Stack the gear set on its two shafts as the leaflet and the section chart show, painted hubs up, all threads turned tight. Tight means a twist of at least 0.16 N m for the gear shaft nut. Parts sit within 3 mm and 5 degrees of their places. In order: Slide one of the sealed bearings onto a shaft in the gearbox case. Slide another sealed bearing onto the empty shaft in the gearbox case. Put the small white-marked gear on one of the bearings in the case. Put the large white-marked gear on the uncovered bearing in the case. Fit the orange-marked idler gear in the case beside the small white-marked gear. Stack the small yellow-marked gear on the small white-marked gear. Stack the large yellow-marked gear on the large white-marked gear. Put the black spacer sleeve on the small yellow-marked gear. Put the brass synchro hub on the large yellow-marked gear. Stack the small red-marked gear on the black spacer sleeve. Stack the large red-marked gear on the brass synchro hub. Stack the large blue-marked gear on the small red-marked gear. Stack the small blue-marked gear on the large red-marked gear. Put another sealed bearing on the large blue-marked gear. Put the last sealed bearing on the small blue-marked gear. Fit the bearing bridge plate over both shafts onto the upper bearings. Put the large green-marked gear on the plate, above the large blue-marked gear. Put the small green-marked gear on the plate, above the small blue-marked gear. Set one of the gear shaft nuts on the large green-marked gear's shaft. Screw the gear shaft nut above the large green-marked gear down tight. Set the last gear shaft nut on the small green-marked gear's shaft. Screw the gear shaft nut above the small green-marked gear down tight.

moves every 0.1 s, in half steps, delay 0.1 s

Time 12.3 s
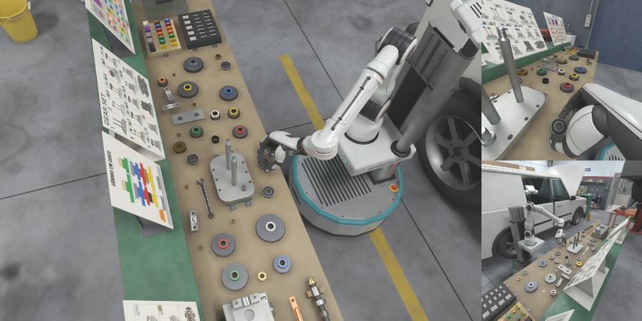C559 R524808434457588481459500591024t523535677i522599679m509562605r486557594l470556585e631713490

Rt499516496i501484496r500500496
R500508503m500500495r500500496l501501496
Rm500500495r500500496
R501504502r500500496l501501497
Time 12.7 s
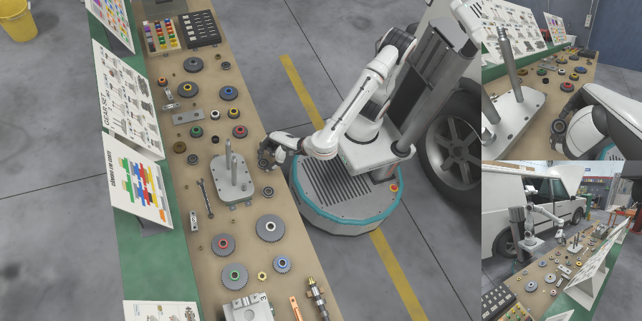C559 R524809434456588480459500591022t523536676i522598677m509561600r486557589l470556581e631713490

R499490498m500500496r500501496l500501497
R498470494m500500496r500501496l500501497
R494442487500502500500
R491422479500504500500t501515497i502485497m500501496r499501496l500501497
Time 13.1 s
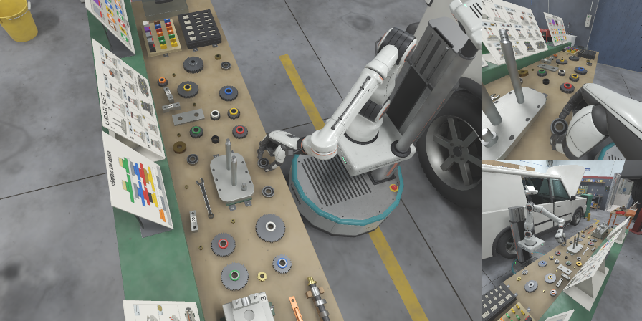C559 R523806433457588481459500591022t522536676i521598677m509561594r487558584l470558576e631713490

R486408470500506500500
R483400465500508500500
R483396462500510500500t502515497m500502498r500502499l500501498
R483400462500510500500
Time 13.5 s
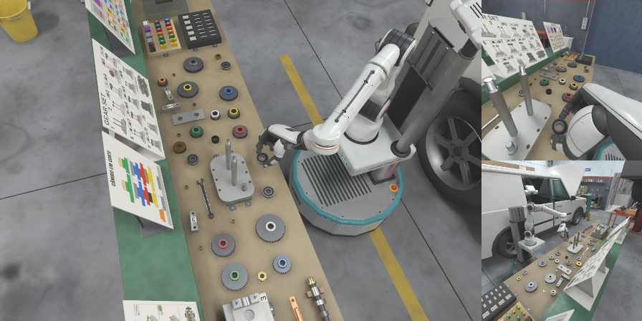C559 R521786427456588483464500593022t522536676i521598678m509562590r486558581l469559573e630713488

R483398462498510501500
R483398462498510501500r499502499
R483398462498510501500
R484408464500508500500
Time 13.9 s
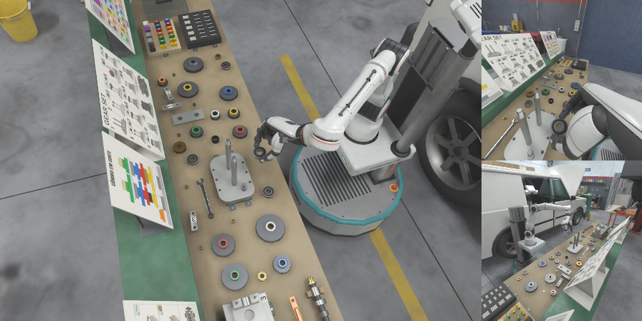C559 R517764419455588486471500596023t522536676i521598678m509564589r486560580l469560572e623716479

R485422468
R487434474500502503500
R490452485
R495468491
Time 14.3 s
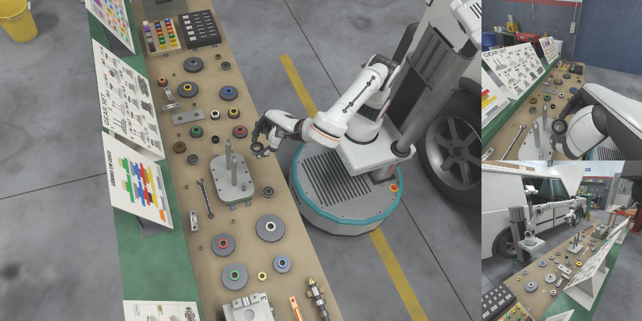C559 R514747412455589489476500597023t522536676i521598678m509564589r485561579l469560572e615722467

R498482497
hold
hold
hold
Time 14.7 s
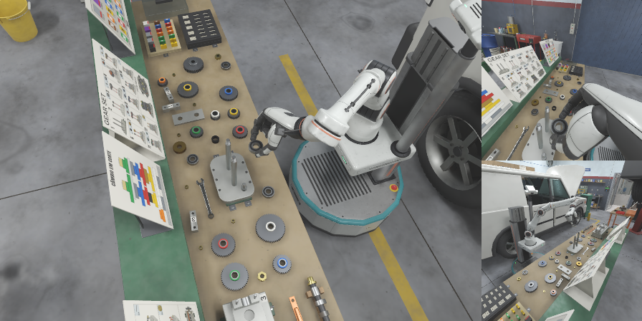C559 R513743410455588489476500597023t522536676i521598678m509564589r485561579l469560572e613724464

hold
hold
B504501498
B517502493
B531504488
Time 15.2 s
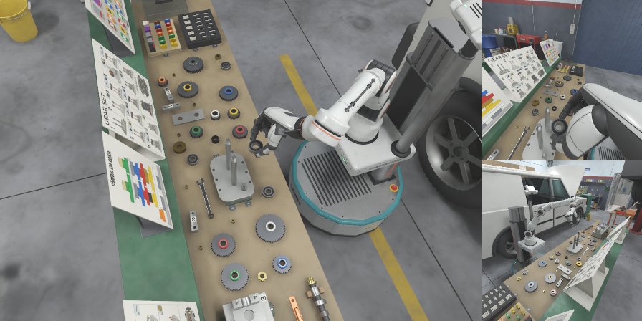C559 R512742410454588488476500597023t522536676i521598678m509564589r485561579l469560572e613724464

B537505486
B531505488
B517503493
hold
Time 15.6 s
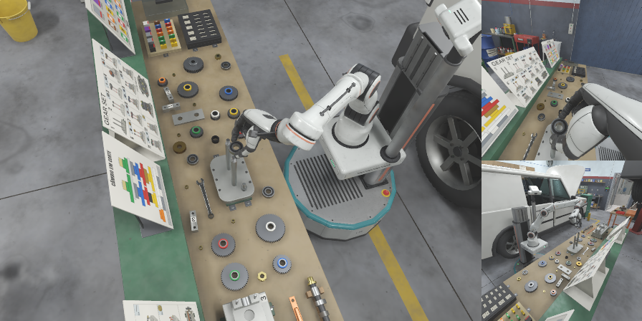C559 R495743409454588490479500598023t522536676i521598678m509564589r485561579l469560572e598724459

hold
hold
hold
hold
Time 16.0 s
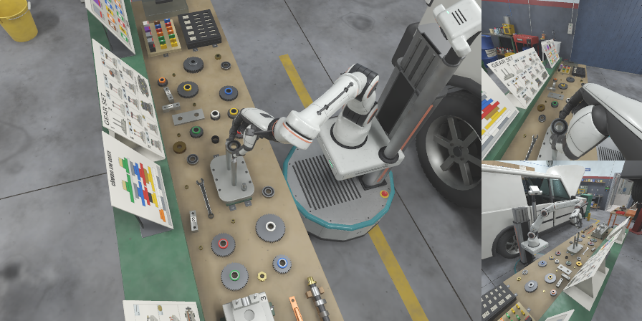C559 R495742410454588490480500598023t522536676i521598678m509564589r485561579l469560572e598724459

hold
hold
R502516503
R505534503
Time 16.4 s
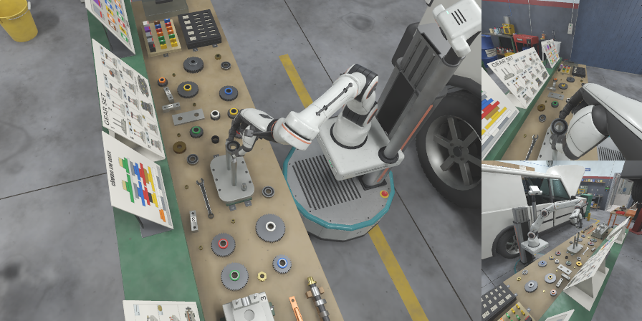C559 R495743410454588490480500598023t522536676i521598678m509564589r485561579l469560572e597724459

R505524503
hold
R502496503
hold
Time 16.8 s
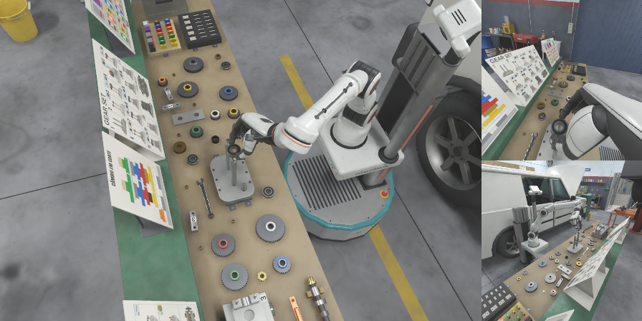C559 R495748410454588490480500598023t522536676i521598678m509564589r485561579l469560572e599722461

hold
R502508499500502500500
R502520493
R502520496
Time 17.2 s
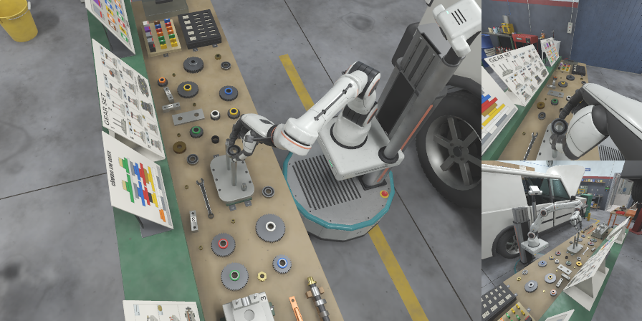C559 R495749409454588491481500598023t522536676i521598678m509564589r485561579l469560572e599723461

R501512502
R502510503
R502516503
R502520503
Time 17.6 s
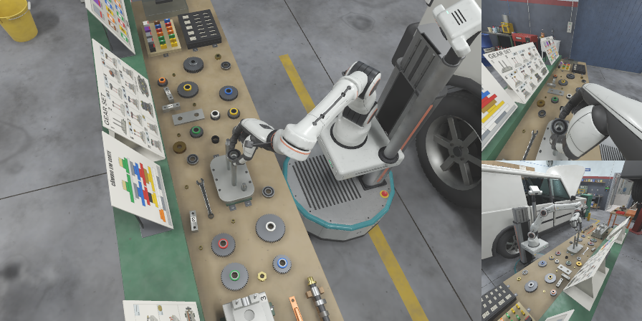C559 R495753408454588491481500598023t522536676i521598678m509564589r485561579l469560572e599723461

R502522503
R501518502
R502518503
R502532503
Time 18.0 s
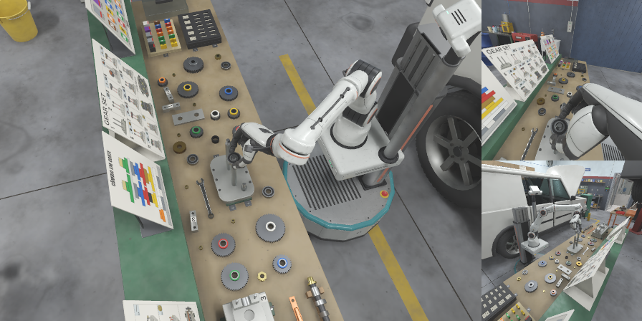C559 R495758408454588491481500598023t522536676i521598678m509564589r485561579l469560572e600722462

R502550503
R501570502
R501586502
R502594503
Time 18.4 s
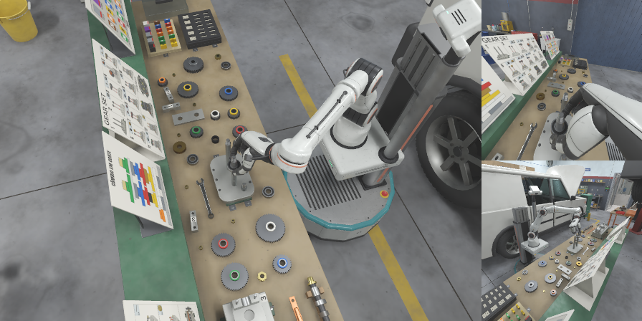C559 R495772408454588491481500598023t522537676i521598678m509564589r485561579l469560572e601721463

R502592503
R502580503
R502570503
R502552503
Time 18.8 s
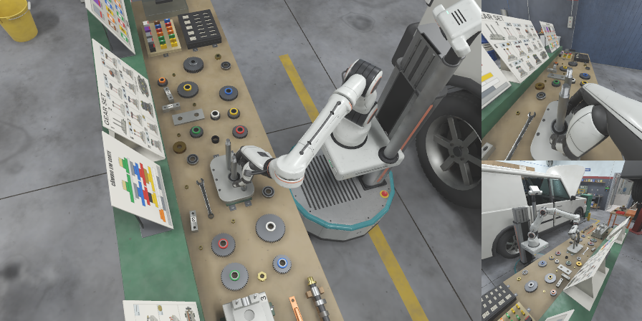C559 R495792408454588491481500598023t522537676i521598678m509564589r485561579l469560572e600722462

R502538503
R501522504
R500514503t501511498i501489498
R501504502t500504499i500496499
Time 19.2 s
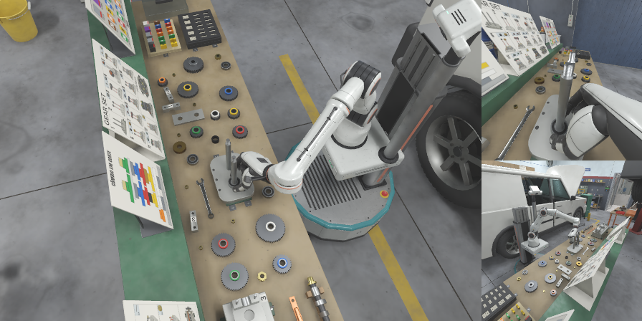C559 R495800408454588491481500598023t522537676i521598678m509564589r485561579l469560572e599722461

Rt500499500i500501500
Rt500499500i500501500
Rt500498500i500502500
Rt500498500i500502500
Rt500494500i501505500m500499503r500499502l500499502
Rm500499508
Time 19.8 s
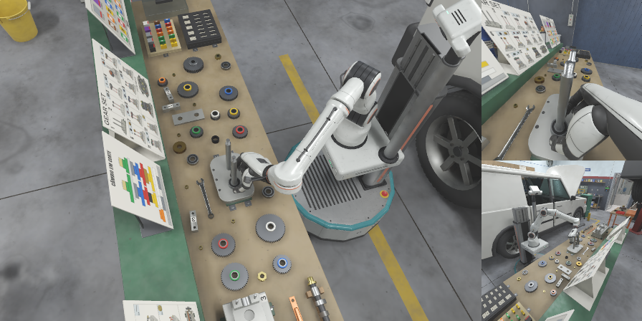C559 R495801408454588491481500598027t522534676i521601678m509564589r485561579l469560572e599723461

Rt499496500i500502500m500499508r500497508l501497507
Rm500500509r500498505l502496506
Rm500500508r501496506l501498507
Rm500499507r500497505l501499505
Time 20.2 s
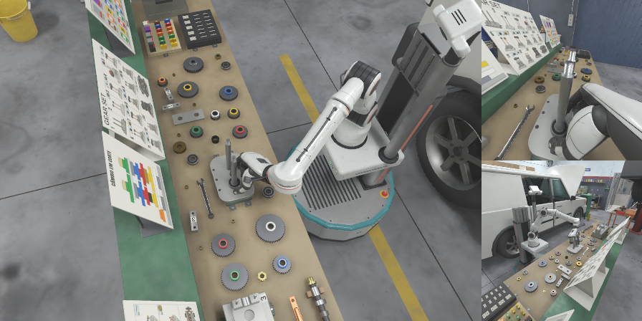C559 R495801408454588491481500598033t522529676i521604678m509563598r486558586l469556578e599723461

Rm500500503l500501504
Rm500500502r500500503l501500503
Rr500501502
R502496503r500501502
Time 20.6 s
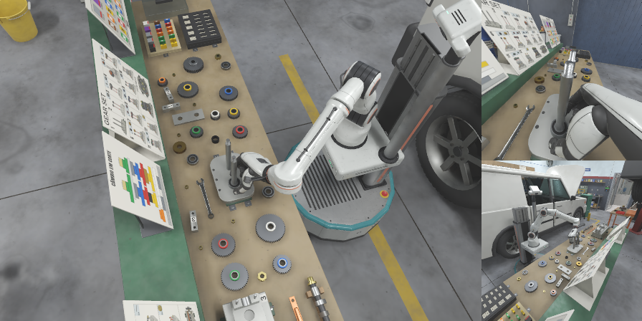C559 R495801408454588491481500598033t521529676i521604678m509562604r486556591l470556584e599723461

R505482503r500501502
R512466506
R529452511r500501501
R541448526
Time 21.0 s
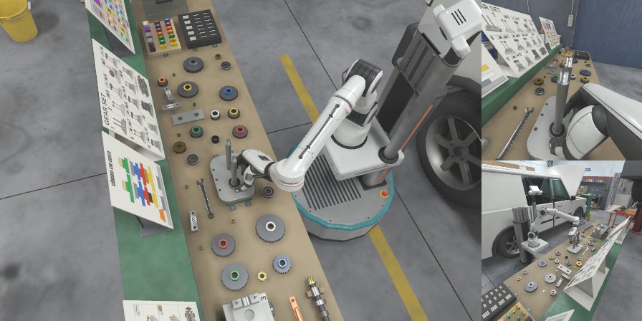C559 R497796409454588491480500598033t521529676i521604678m509562605r486557594l470555584e601722462

R534458560
R515478593t500497500i500503500
R500490607502502499500
R497494612502504499500t500497500
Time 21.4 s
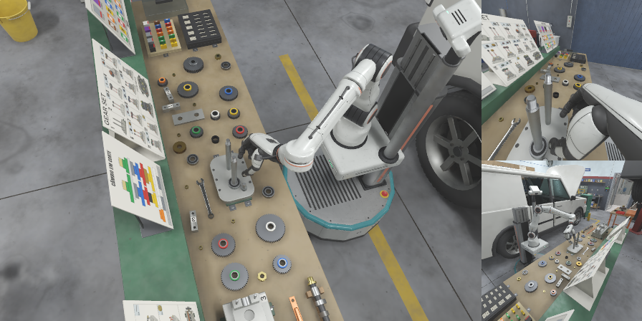C559 R503789424454588490480500598035t521527676i521606678m509562605r486557594l470555584e609716473

R496496608
R493498610500506500500
R491498611
R490498610503504500500
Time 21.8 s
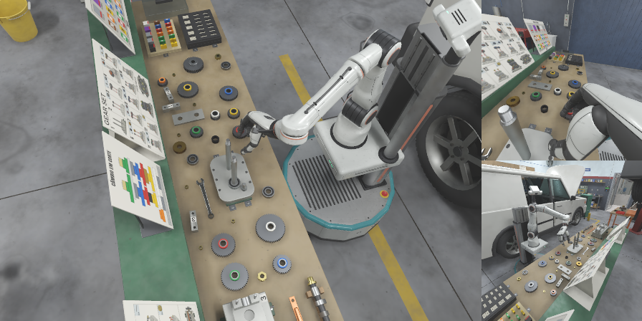C559 R502789448454588491482501598038t521526676i521607678m509562605r486557594l470555584e617712486

R489498608503506500500
R489500608
R487502610503506500500
R487502610503506500500
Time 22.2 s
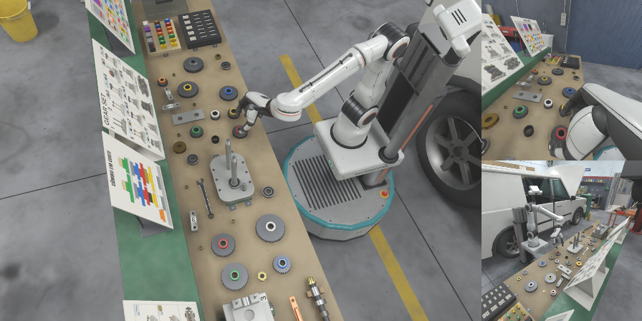C559 R499789471454588492485501599038t521526676i521607678m509562605r486557594l470555584e625711494

R487502610503506500500
R487500610503506500500
R487500607
R487502607501506502500
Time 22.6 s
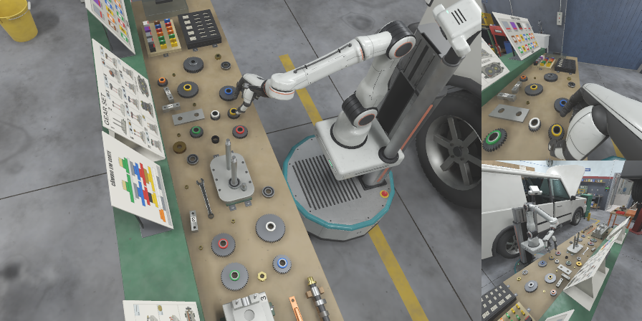C559 R497789495454589493487501599038t521526676i521607678m509562605r486557594l470555584e631712496

R486502608
R486502608503506500500
R487504607
R486504608504506502500
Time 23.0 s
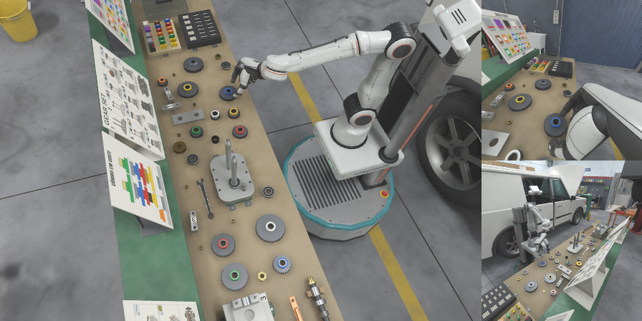C559 R494790519454589494490502599038t521526676i521607678m509562605r486557594l470555584e632712495

R487504610
R487506607
R486506602503504500500
R487506594
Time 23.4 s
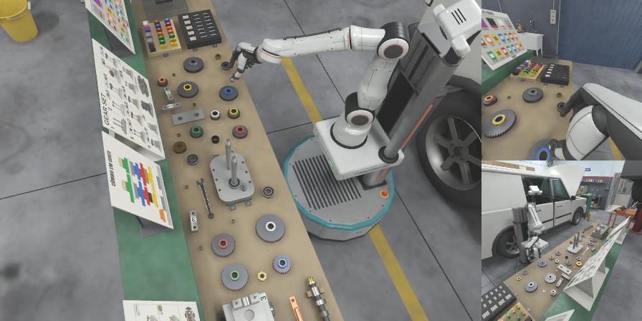C559 R492792543454589495491501600038t521526676i521607678m509562605r486557594l470555584e628712494

R489506577
R493508562
R495508542
R497508525
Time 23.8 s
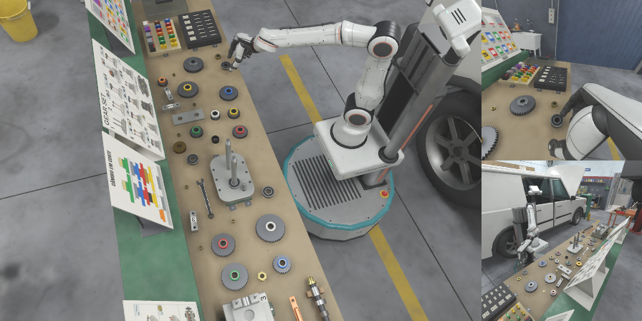C559 R490794558454589496492501600038t521526676i521607678m509562605r486557594l470555584e622712496

R499504511501502502500
hold
hold
hold
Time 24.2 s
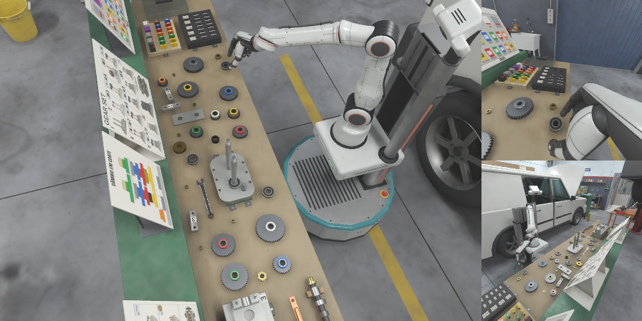C559 R490794561453588496493501600038t521526676i521607678m509562605r486557594l470555584e620712496

R500500500
hold
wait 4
R500498497
hold
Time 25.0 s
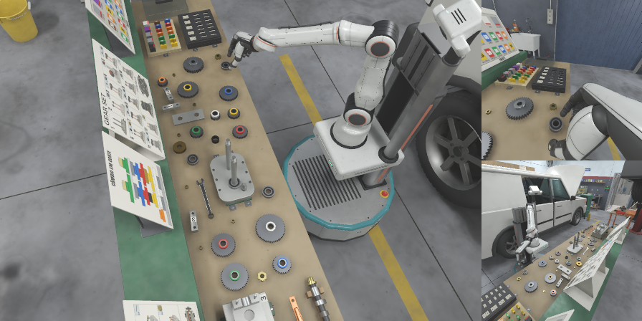C559 R489795561453588497493500600038t521526676i521607678m509562605r486557594l470555584e620712497

R502498499
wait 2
R494508512t500502500i500498500
R487518526t500505500i500496500r500500499
R482532532t500502500i500499500r499500500
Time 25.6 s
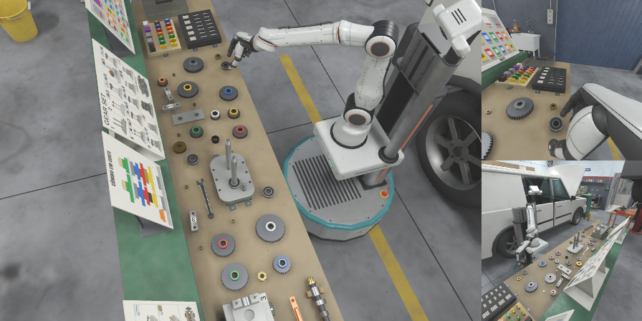C559 R489795561453588497493500600038t521526676i521607678m509562605r486557594l470555584e619712497

R482542532
R487546523i500501500
R493542513t500499500
R497530505r501500500
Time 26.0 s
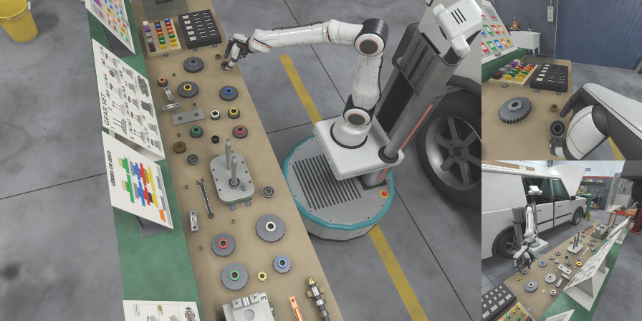C559 R485804568454589496493501600035t521528676i521606678m509562605r485557594l470555584e611713500

R501520502
R502508499
hold
hold
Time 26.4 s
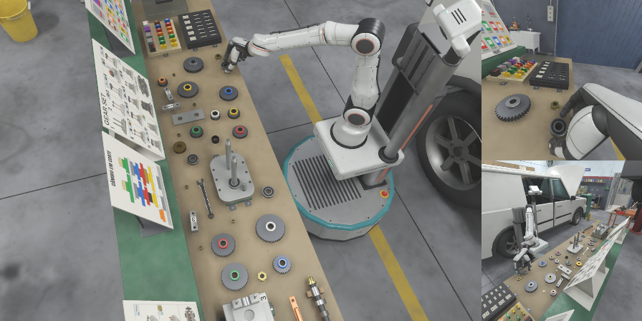C559 R485808569453588496493500600035t522528676i522606678m509562605r486557594l470555584e609713501

Rt499505500i499495500
Rt500510500i500489500
Rt500511500i500488500
R502506499t499511500i500488500
Rt499501499i500497499
